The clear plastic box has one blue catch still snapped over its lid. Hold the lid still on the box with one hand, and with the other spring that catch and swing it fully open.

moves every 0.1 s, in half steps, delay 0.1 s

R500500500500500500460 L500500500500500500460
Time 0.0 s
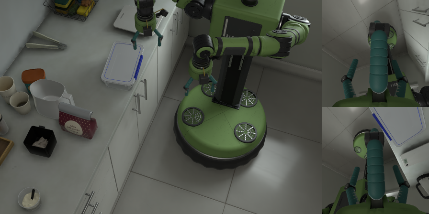C557 R487808540500600499406501535102e476768607 L537808482500600500406500534102e605763496

R489508507500502500460 L489506513500500504460
R471522518500502500460 L474514530503500508460
R458534525500504500471 L461522545505500512460
R454538528500504500500e482568522 L458522549505500512460
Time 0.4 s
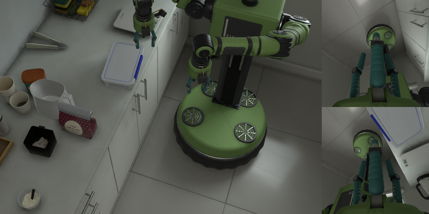C557 R483811542501600499407501536054e474775609 L534810486496600501406496534046e604763496

R458538525500506500500e485566519 L460522547505500514460
R462536525e489564517 L463520543505500514477
R464536523502504502500e496546520 L463522545505500514500
R460542525502504502500e515498537 L458524549505500516500
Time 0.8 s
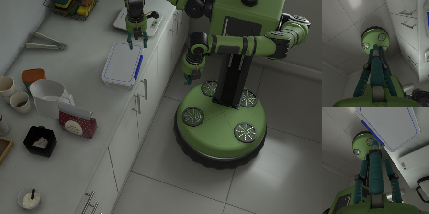C557 R476818546501600499408501538054e471786612 L527813494488599504407488534002e603765496

R456550528502506502500 L452526556507500517500
R453556534500506502500 L449528560508500519500
R447568536500508500500 L439534571508500523500
R441578539500508500500 L430540578508500527500
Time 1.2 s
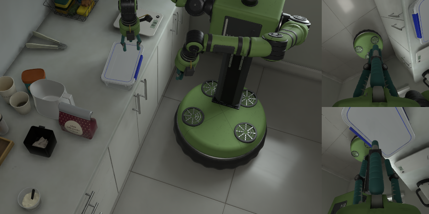C557 R467829552501600500409501542054e476781620 L516819507475596509409474533002e601767496

R443584535500508500500 L428542580510500527500
R450578530500508502500 L433538571510500525500
R464564523500506502500 L448530556510500523500
R475546516 L463522541507500517500e490512503
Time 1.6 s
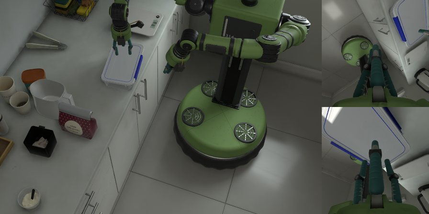C557 R458843558500600500411500546054e479779624 L505826519461591514414459531002e596772497

R487526509 L480512524505500512500
R496512502500502500500
hold
R500500500
